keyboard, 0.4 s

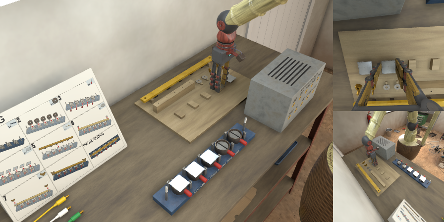R 220 847 1099, 0 100 0, -71 0 -71, 45. Base. Camera 1740, 0 67 74, 100 0 0

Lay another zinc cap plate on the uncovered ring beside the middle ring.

> a1 r25 s7 x9
